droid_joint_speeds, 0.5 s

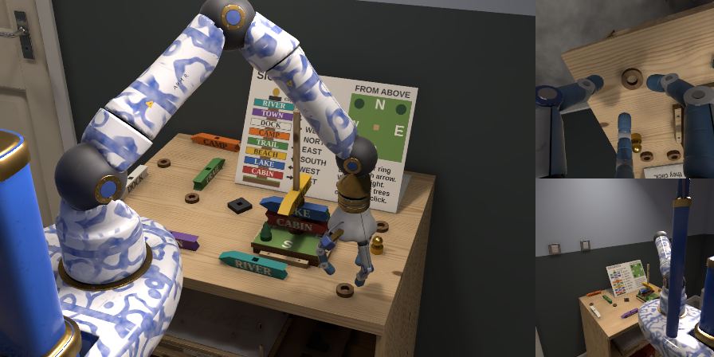R joints 27 49 -34 106 43 39 -131, 334 -364 830, 0 0 -100, 71 71 0, 56, tips 0 -36 146, 31 18 147, -31 18 147. Torso joints 558. Base. Camera -708 -616 1666, 80 32 -51, 37 -93 -2

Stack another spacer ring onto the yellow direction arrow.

[0.03, 0.04, 0.04, -0.01, 0.02, -0.04, -0.02, 0.60, 0.000, 0.000, 0.000, 0.000, 0.000, 0.000, 0.000, 0.000, 0.000, 0.000, 0.000, 0.000, 0.000]
